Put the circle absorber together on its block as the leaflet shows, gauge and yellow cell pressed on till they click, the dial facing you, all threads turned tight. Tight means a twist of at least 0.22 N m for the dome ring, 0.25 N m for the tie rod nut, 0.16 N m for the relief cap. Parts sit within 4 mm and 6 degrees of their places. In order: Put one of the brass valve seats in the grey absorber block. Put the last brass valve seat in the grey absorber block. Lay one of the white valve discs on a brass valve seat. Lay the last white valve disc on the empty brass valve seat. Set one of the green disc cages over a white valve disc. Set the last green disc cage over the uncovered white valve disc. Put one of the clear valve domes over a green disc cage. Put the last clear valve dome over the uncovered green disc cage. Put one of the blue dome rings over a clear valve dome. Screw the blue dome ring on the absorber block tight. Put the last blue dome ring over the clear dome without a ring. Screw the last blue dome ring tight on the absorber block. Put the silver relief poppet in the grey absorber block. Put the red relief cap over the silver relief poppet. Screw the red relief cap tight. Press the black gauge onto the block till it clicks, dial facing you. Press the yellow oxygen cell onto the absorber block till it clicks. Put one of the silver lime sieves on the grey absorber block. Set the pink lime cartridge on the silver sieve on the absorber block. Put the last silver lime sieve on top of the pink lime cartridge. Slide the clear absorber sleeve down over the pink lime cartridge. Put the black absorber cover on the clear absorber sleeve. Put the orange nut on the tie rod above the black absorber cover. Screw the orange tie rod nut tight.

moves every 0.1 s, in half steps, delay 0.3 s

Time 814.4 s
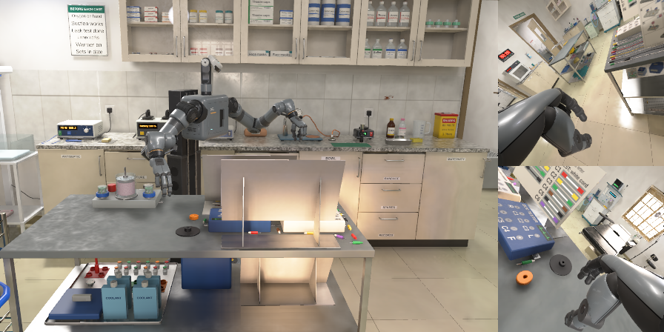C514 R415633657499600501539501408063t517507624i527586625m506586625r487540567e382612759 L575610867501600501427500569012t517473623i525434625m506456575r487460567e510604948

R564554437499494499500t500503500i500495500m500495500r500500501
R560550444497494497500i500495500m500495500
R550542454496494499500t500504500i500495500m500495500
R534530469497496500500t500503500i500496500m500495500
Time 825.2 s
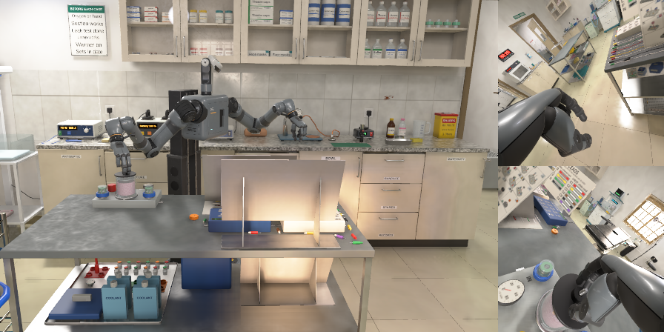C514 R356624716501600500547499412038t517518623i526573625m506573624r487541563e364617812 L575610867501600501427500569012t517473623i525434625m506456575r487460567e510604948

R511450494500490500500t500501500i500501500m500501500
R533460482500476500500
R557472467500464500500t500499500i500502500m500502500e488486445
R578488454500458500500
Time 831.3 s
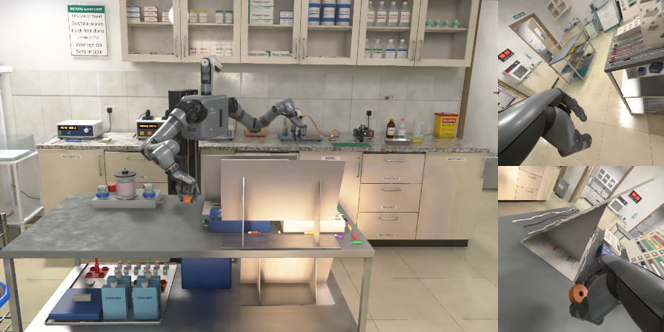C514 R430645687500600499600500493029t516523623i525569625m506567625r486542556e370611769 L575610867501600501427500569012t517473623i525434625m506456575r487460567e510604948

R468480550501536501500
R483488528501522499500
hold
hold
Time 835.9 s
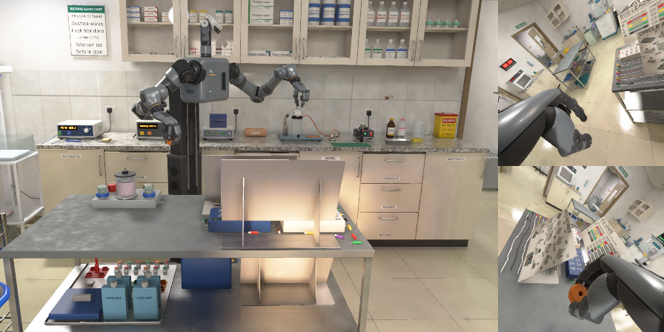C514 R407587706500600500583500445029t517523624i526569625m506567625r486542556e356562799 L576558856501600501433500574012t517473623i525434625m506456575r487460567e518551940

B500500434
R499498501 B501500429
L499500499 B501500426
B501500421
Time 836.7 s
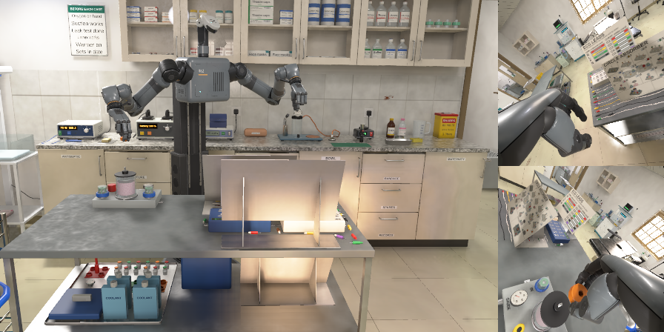C514 R347587726500600500555500416029t517523624i526569625m506567625r486542556e337562834 L561558797501600500467500595012t517473623i525434625m506456575r487460567e542551896

B501500423
B501500427
B501500432
B501500436
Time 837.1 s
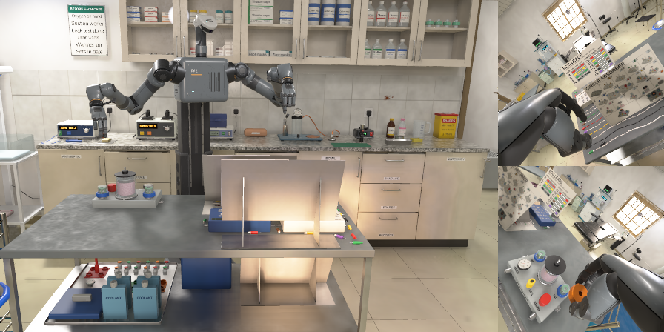C514 R319587747500600500535500407029t516523624i525569625m506567625r486542556e333562851 L544558770502600500488500599012t517473623i525434625m506456575r487460567e546551874

B501500443
R501500499 B501501450
B500501458
L503500500 B500501466
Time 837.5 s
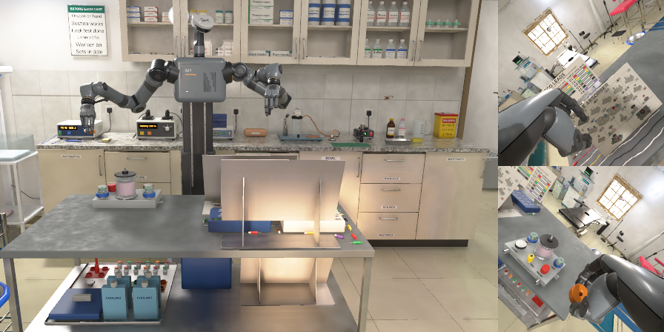C514 R295587775500600500513500401029t516523624i525569625m506567625r486542556e334562875 L519558745502600500512500599012t517473623i525434625m506456575r487460567e546551843

B501501475
R503498500 L503500503 B501501485
R503498497 L504500501 B501501493
hold
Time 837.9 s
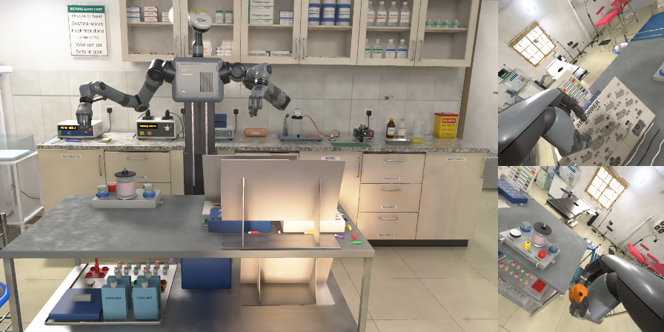C514 R286587791500600500500500400029t516523624i525569625m506567625r486542556e335562884 L504558734502600499524500597012t517473623i525434625m506456575r487460567e543551830

hold
R500500500
hold
Rt502514497
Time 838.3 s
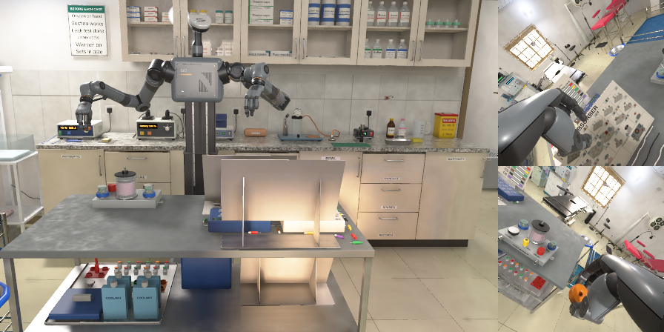C514 R285587794500600500498500400029t516523624i525569625m506567625r486542556e336562885 L502558733501600499526500597012t517473623i525434625m506456575r487460567e543551829

hold
hold
R522508476500486500500 B500500500
R544516451500472500500
R559520434500466500500
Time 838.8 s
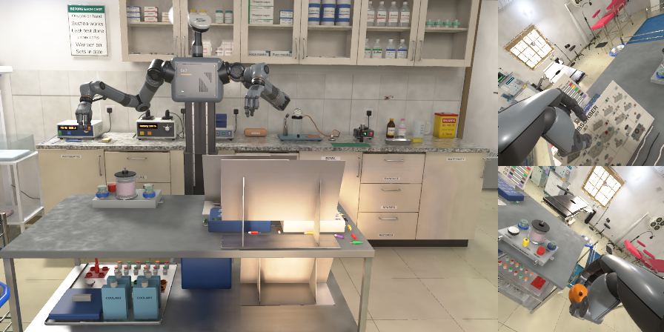C514 R285587793500600500498500400029t516523624i525569625m506567625r486542556e336562885 L502558733501600499526500597012t517473623i525434625m506456575r487460567e543551829

R566522427500462500500
R569522425500460500500
R569522425499460501500
R567522426497460500500
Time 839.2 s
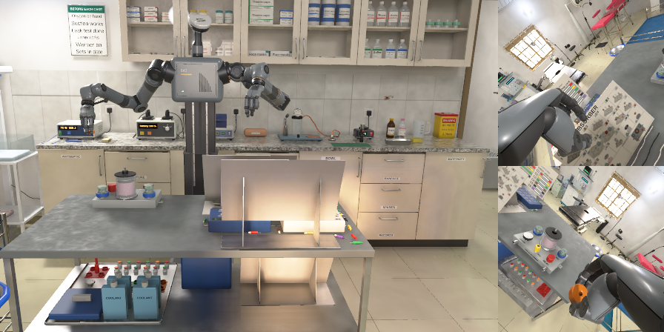C514 R297591780500600500523500403029t516523624i525569625m506567625r486542556e331563879 L502558733501600499526500597012t517473623i525434625m506456575r487460567e543551829

R567520426499460499500
R567520426500462500500
R567522426499462501500
R567522426497462500500
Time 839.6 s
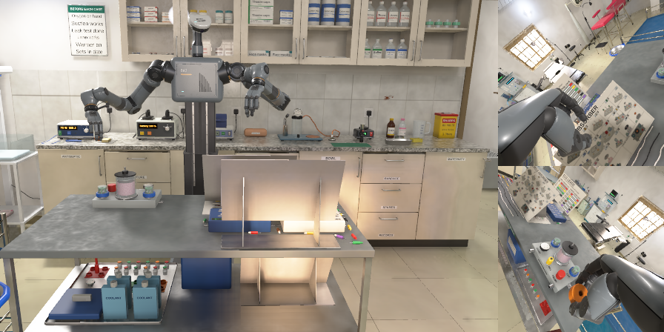C514 R312596764500600500552500415029t516523624i525569625m506567625r486542556e324564866 L502558733501600499526500597012t517473623i525434625m506456575r487460567e543551829

R569520425499460499500
R569522425500460500500
R567522426499460501500
R567522426497460500500e515504401
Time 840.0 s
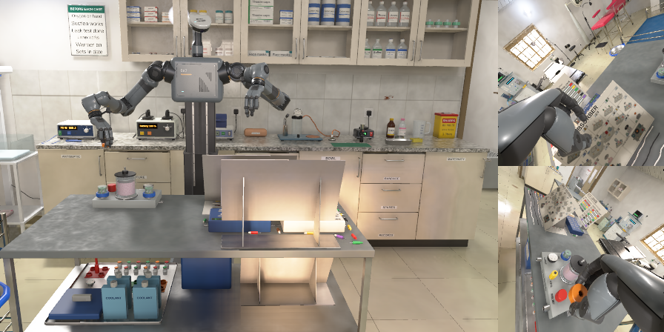C514 R327602747500600500575500434029t516523624i525569625m506567625r486542556e319565847 L502558733501600499526500597012t517473623i525434625m506456575r487460567e543551829

R569522427497458500500e525502397
R569524427499456501500
R567526429500456500500
R557526439499456499500
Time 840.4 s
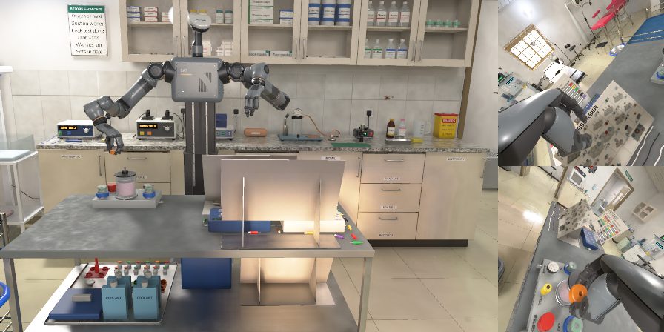C514 R342607730500600499592500461029t516523624i525569625m506567625r486542556e322565825 L502558733502600499526500597012t517473623i525434625m506456575r487460567e543551829

R542522454497462500500
R523512475499476501500
hold
Rt503514497i500493499m500494498
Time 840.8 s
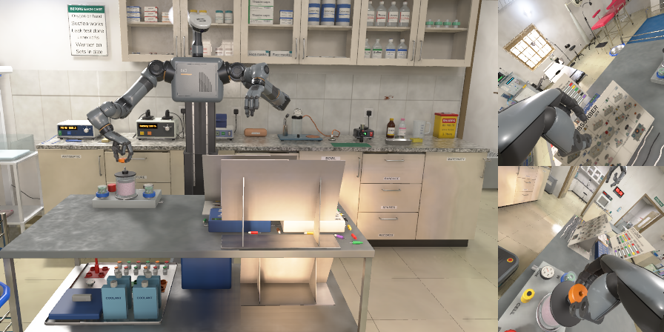C514 R354613717500600499600500493029t516523624i525569625m506567625r486542556e331561803 L503558732501600499526500597012t517473623i525434625m506456575r487460567e543551829

hold
hold
hold
R500500497
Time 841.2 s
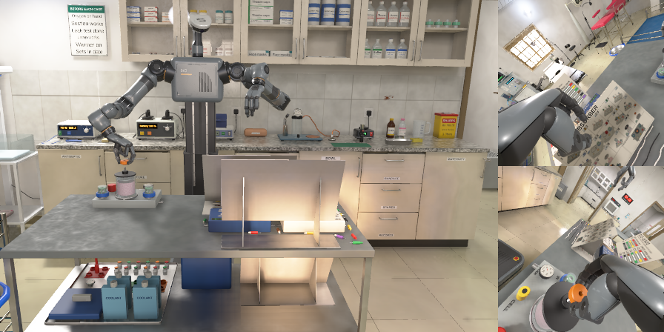C514 R355613716500600499600500496029t517523624i526569625m506567625r486542556e332561801 L502558733501600499526500597012t517473623i525434625m506456575r487460567e543551829

R500500497
hold
R501500501
hold
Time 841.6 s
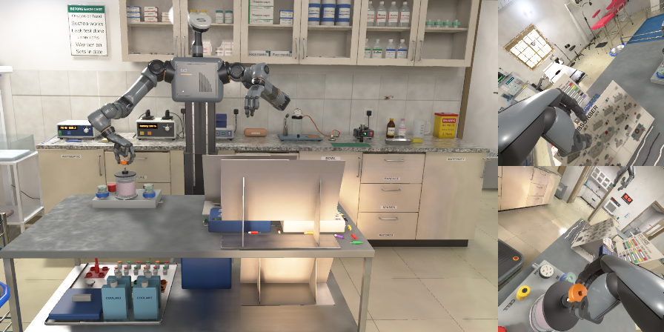C514 R355613715500600499600500496029t518523624i526569625m506567625r486542556e332561801 L502558732501600499526500597012t517473623i525434625m506456575r487460567e543551829

Rt501514496
R500506500
R500514500
R500520503
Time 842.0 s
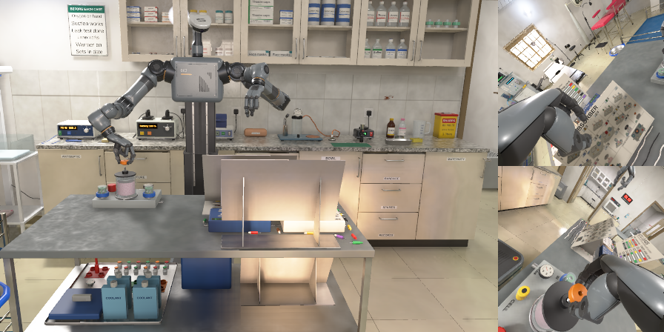C514 R355613716500600499600500496029t518523624i526569625m506567625r486542556e332561801 L502558733501600499526500597012t517473623i525434625m506456575r487460567e543551829

R500520503
R500518500
R500518500
R500514500
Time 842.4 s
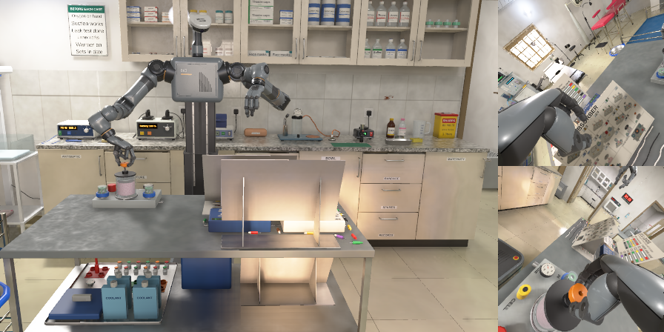C514 R355617716500600499600500496029t517523623i526569625m506567625r486542556e333561801 L502558733501600499526500597012t517473623i525434625m506456575r487460567e543551829

hold
hold
R500504500500542500500
R500506500500584500500
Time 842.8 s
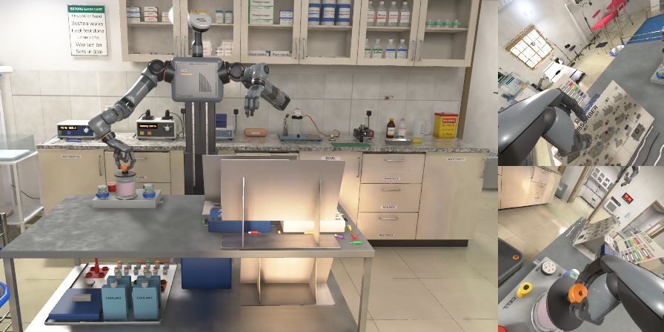C514 R355619716500600499600500496029t517523623i526569625m506567625r486542556e334562800 L502558733501600499526500597012t517473623i525434625m506456575r487460567e543551829

R500504503500598500500
R500504503500598500500e513548582
R500504500499598499500
R500504500499600499500
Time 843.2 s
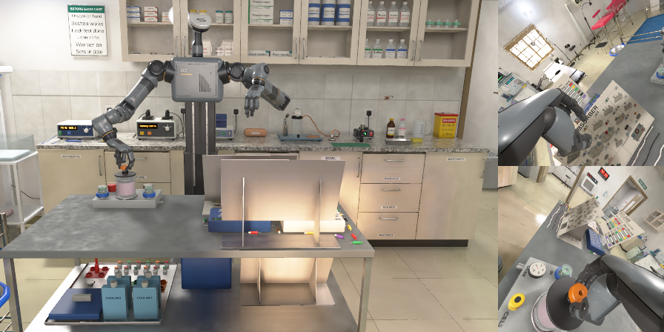C514 R355620716499600499586501449028t516523623i526569625m506567624r486542556e332568813 L502558733501600499526500597012t517473623i525434625m506456575r487460567e543551829

R500504500500600500500e571550548
R500504500500598500500
R500504500500600500500
R500504500500600500500e579522498
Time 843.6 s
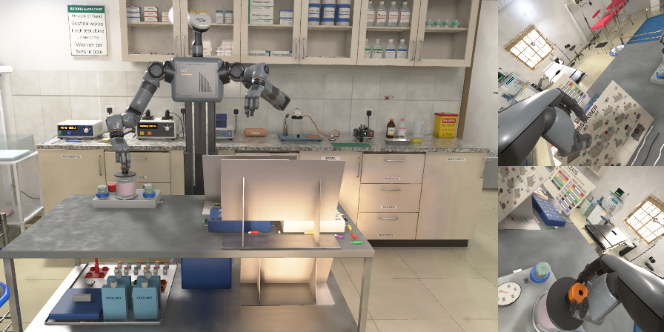C514 R355620716499600500529500404028t516523623i526569625m506567624r486542556e342579826 L502558733501600499526500597012t517473623i525434625m506456575r487460567e543551829

R503504500501600501500e540506481
R503504500501600501500e515494463
R500504500499598501500e518490449
R500504500500598500500e521484435
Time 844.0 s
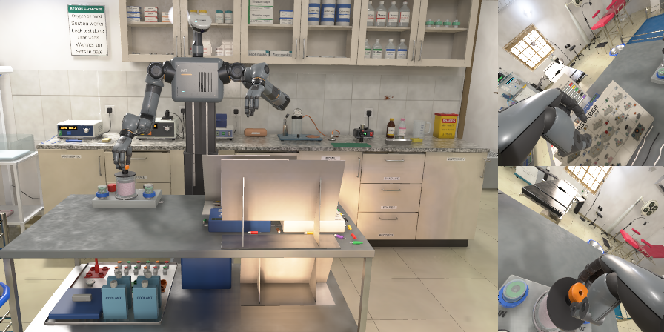C514 R355620716499600501456501410028t516523623i526569625m506567624r486542556e357584826 L503558733501600499526500597012t517473623i525434625m506456575r487460567e543551829

R501504499501598501500e518476424
R500504500501594501500e526474424
R500504500501558501500
hold
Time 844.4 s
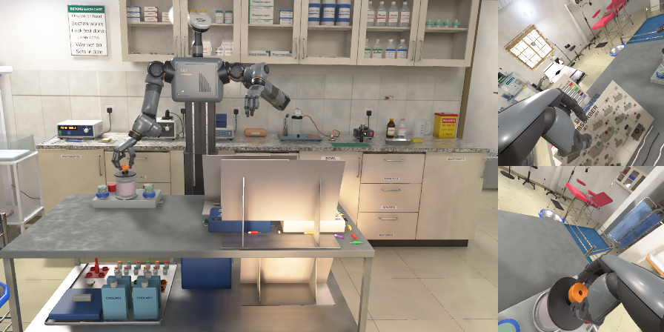C514 R355620716499600501407500463028t516523623i526569625m506567624r486542556e360580813 L503558733501600499526500597012t517473623i525434625m506456575r487460567e543551829

R500502500501504499500
hold
Rt502510499i500494499m500496499
R500504500500498500500t500503500i500498500m500499500
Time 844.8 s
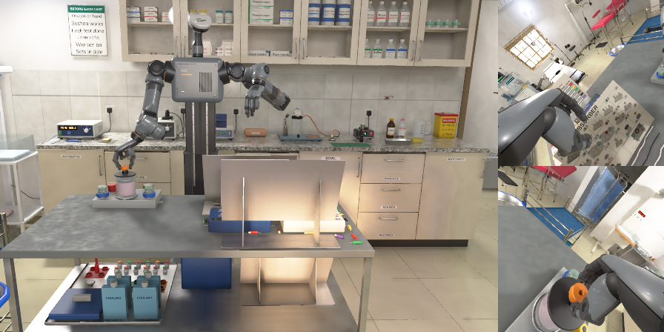C514 R355620716499600501401499488028t516523623i526569625m506567624r486542556e363578807 L503558733501600499526500597012t517473623i525434625m506456575r487460567e543551829

R500504500500494500500t500499500i500501500m500501500
R499504499500494500500i500501500m500501500
R499504499500494500500t500498500i500502500m500502500
R499500499500494500500t500498500i500502500m500503500
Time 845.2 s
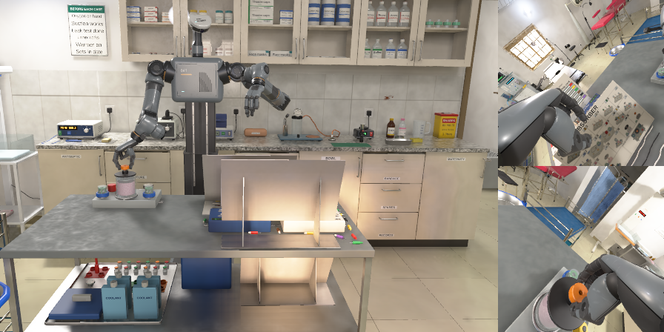C514 R355620716499600501401499486030t516522623i526570625m506568625r486542556e363578807 L503558733501600499526500597012t517473623i525434625m506456575r487460567e543551829

R500498500500488500500t500494500i501507500m500508500r500499502
R501496501499456499500t501494500m500508500r500499505
R501496501497424497500t501496500i500504499r500500506
R500496503497410500500t501500500m500502500r500499506e423504561
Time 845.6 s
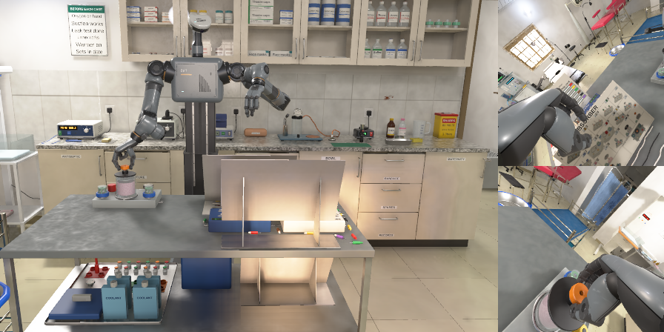C514 R355620716499600502402499480037t516519623i526573625m506572625r487542557e362579809 L502558732501600499526500597012t517473623i525434625m506456575r487460567e543551829

R497498503497408500500r500499505
R499500501499410499500r500499504
R500500500500408500500
R500498500500406500500e415460524
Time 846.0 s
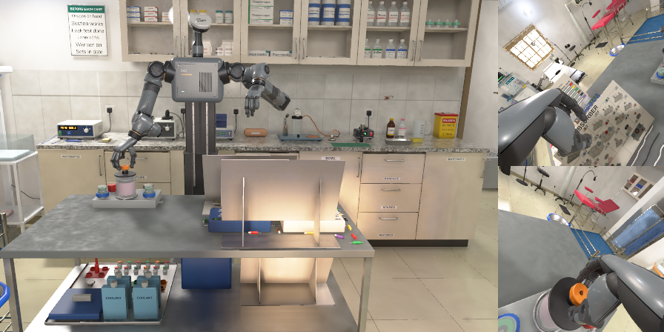C514 R355620716499600500432500426045t517516623i526577624m506577625r487541564e347579821 L502558733501600499526500597012t517473623i525434625m506456575r487460567e543551829

R500498500499408499500
R499498501500408497500
R497498500500408497500
R497498497499408499500
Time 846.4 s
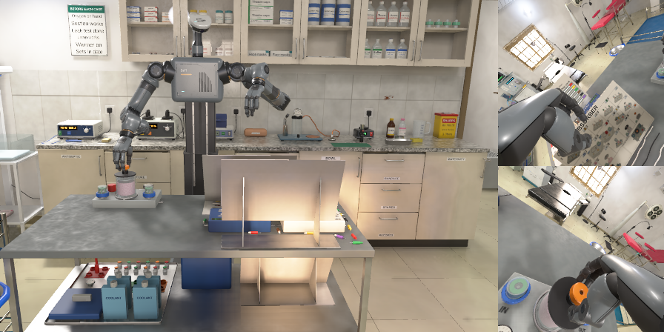C514 R355620716498600500496500400044t517517623i526577624m506577625r487541566e330572826 L503558732501600499526500597012t517473623i525434625m506456575r487460567e543551829

R497498497499410499500t500502500i500498500m500497500
R497498497501410499500t500505500i500495500m500495500e485452442
R499496499501408499500m500495500
R501496499500408497500i500496500m500495500
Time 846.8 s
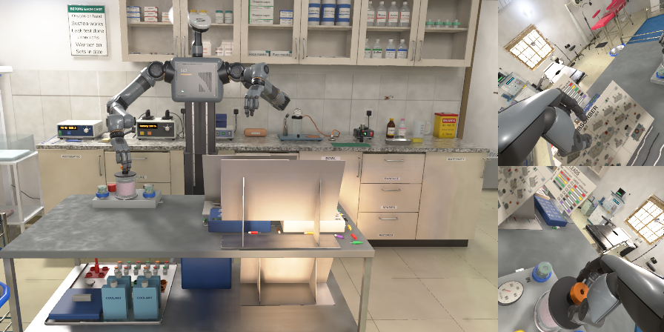C514 R355620716498600500561501421044t517517623i526577624m506577625r487541566e317557819 L502558733501600499526500597012t517473623i525434625m506456575r487460567e543551829

R501496499500414497500t500503500i500501500m500499500
R501496499501448499500t500503500i500501500
R500496500501486499500t500503500
R501498501500504500500t500502500i500498500m500498499
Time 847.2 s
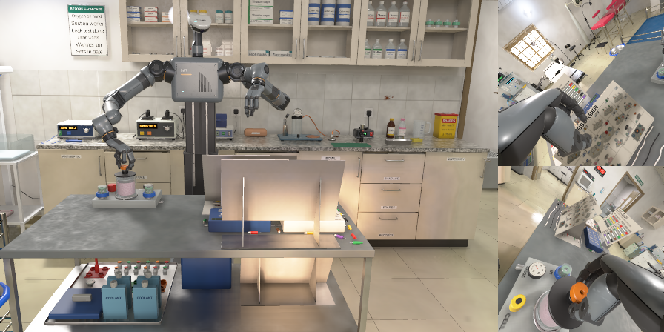C514 R355620716500600499597500477034t517522623i526573624m506571625r487541566e321552804 L502558733501600499526500597012t517473623i525434625m506456575r487460567e543551829

R501498501500514500500t500506499i500496500m500495499r500500498
R500500500501548501500t500510498i499494499m500494498r500500497
R500500500501584501500t500507499i500496500m500496499
R500500503500596500500t501507499m500496499r500500497e481530580
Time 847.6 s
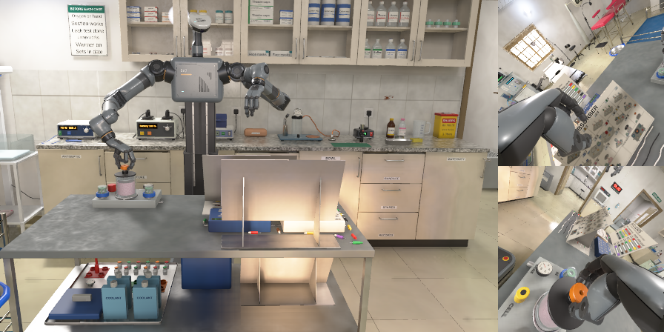C514 R355620716500600500598500479033t517523623i526572625m506571624r487541566e321552803 L502558733501600499526500597012t517473623i525434625m506456575r487460567e543551829

R500500503499596499500t501509498i500497499m500495499r500500497e502548576
R500500500497598500500t502510498i500496499
R501500499497600500500m500493498r500500497e543566553
R501500499499602501500t501511498i499494499m500491498
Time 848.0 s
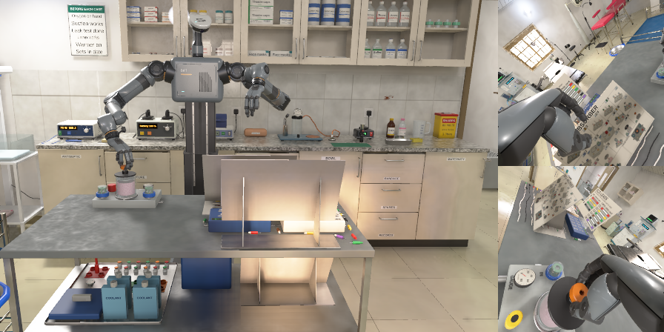C514 R355620716499600501563501423031t516524623i526571625m506570624r487541562e318558818 L502558733501600499526500597012t517473623i525434625m506456575r487460567e543551829

R501500499500604500500m500492498r500501497
R500500500499604501500
R500500500500604503500
R500500500501604501500t501513497r500501499
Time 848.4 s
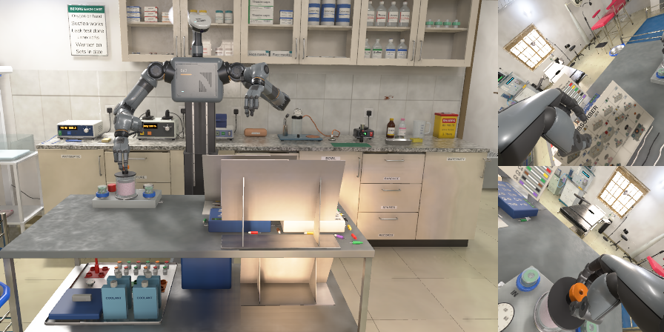C514 R355620716500600501492501400030t517524623i526570624m506569625r487541559e331573826 L502558733501600499526500597012t517473623i525434625m506456575r487460567e543551829

R500500500501606501500
R500500500501606501500e584502435
R501500499501606501500e570486423
R500500500501604501500
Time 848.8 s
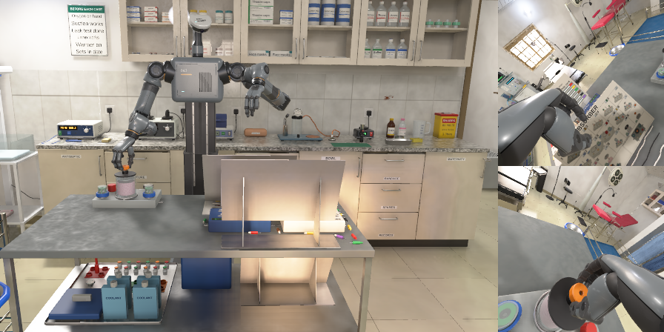C514 R355620716501600500423501436030t517524623i526570624m506569625r487542557e352581819 L503558733501600499526500597012t517473623i525434625m506456575r487460567e543551829

R500500500501604501500
R501500501504574501500
R501498501504530501500
Rt503512498i500496499
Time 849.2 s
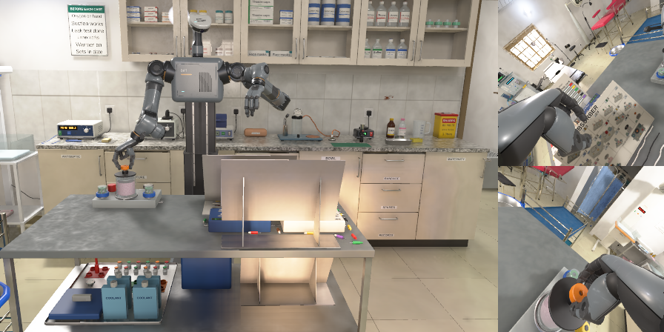C514 R355620716500600499401500510030t516523623i526569624m506569624r486542557e368576803 L502558733501600499526500597012t517473623i525434625m506456575r487460567e543551829

Rt502509498i500497499m500495498r500501499
hold
hold
R500500500500496500500t501506499i500498500m500496499
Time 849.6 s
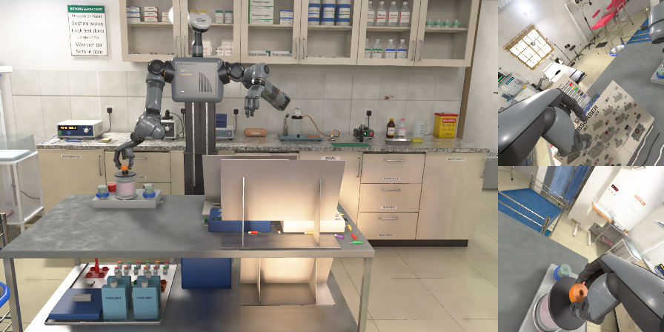C514 R355620716500600500403500523030t517523623i526570624m506569625r486543557e370574799 L502558733501600499526500597012t517473623i525434625m506456575r487460567e543551829

R500498500500494500500t500501500i500499500m500499500
R500498500500494500500t500499500i500501500m500501500
R500500500500494500500t500498500i500501500m500501500
R500500500500494500500t500498500i500502500m500502500
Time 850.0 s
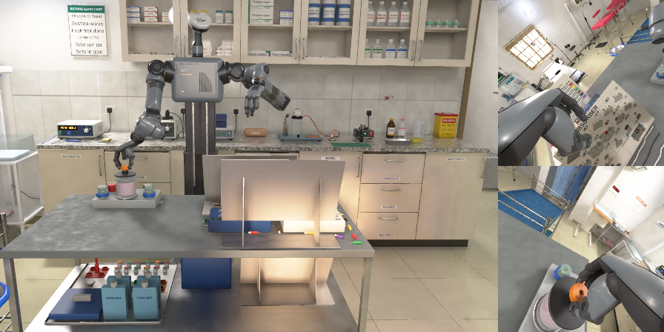C514 R355620716500600501402500521031t518523623i526571624m506570625r486543556e370574800 L502558733501600499526500597012t517473623i525434625m506456575r487460567e543551829

R500500500499488499500t500497500i500502500m500502500
R499500501499454499500t500495500i500505500m500506500r500499503e464520538
R499500501500420500500r500499505
R499500504499406501500t499497500r500499505
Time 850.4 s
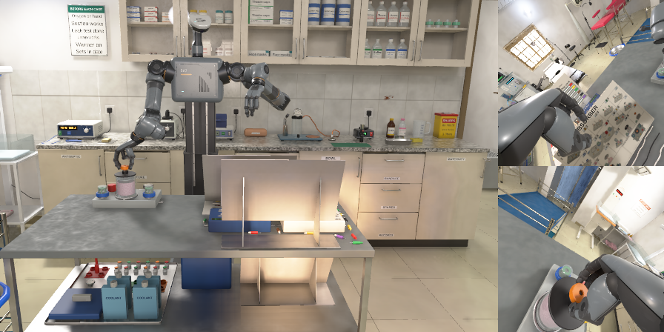C514 R355620716500600500401500515036t518521624i526573624m506572625r486543556e369575801 L502558732501600499526500597012t517473623i525434625m506456575r487460567e543551829

R499500504500404500500r500499505e421514571
R500500503500402500500r500499505
R500500500499402499500r500499504
R500500500499402499500r500499503e413478548
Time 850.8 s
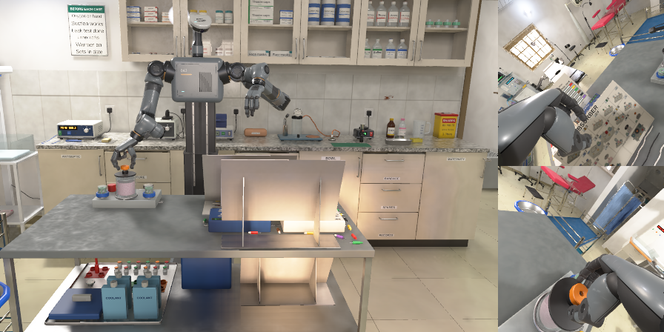C514 R355620716499600501413500451044t517516624i526577624m506577625r487542562e354580815 L502558733501600499526500597012t517473623i525434625m506456575r487460567e543551829

R500500500499402499500
R499500501499402499500
R499498501500402497500
R497498500500402497500
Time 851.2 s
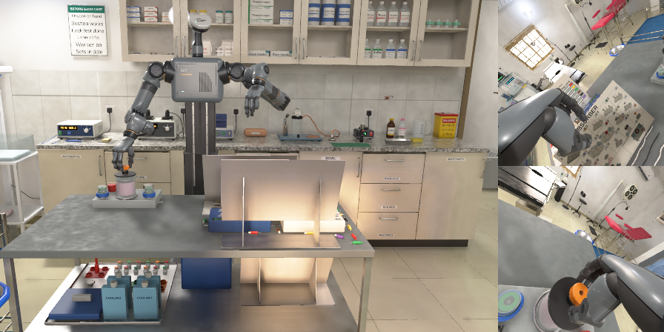C514 R355620716499600501470500405045t517516624i526577624m506577625r487540566e336576825 L502558733501600499526500597012t517473623i525434625m506456575r487460567e543551829

R497498497499404499500t500503500i500498500m500497500
R497498497499406499500t500505500i500495500m500495500
R497498497501406499500t500505500m500495500
R497496497501404499500t500505500i500496500m500495500
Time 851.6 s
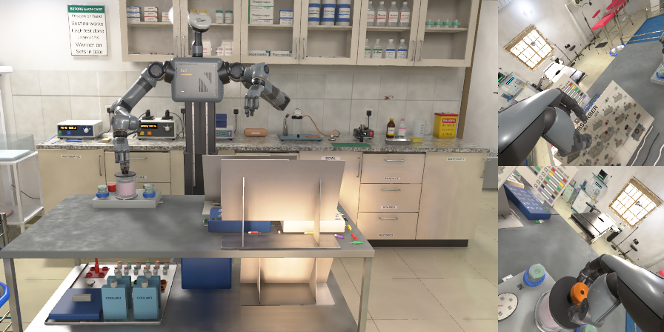C514 R355620716498600500543501410044t517516624i526577624m506576625r487540566e319561822 L502558733501600499526500597012t517473623i525434625m506456575r487460567e543551829

R500494497500408497500t500504500i500496500m500495500
R501494499500442497500t500504500i500501500m500500499
Rt500504500i500501500m500501500
R499496501501502499500t500504499i500498499m500498499
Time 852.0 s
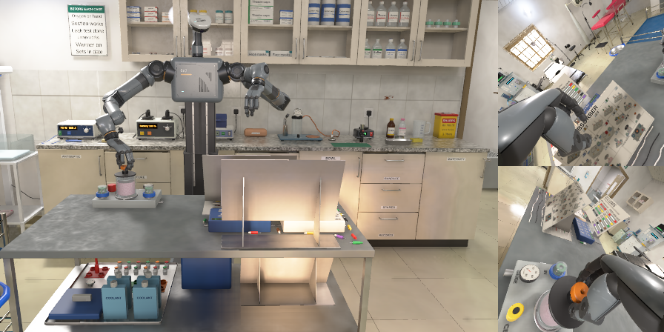C514 R355620716499600499591501460033t517522624i526573625m506571625r487540566e318552808 L502558732501600499526500597012t517473623i525434625m506456575r487460567e543551829

R499498501501512499500t501508498i500495499m500494499r500500498
R500500500500544500500t501506499r500500497
R499500501501578501500t501507499e477512562
R501500504500592500500t502508499i500495500m500495499r500500497
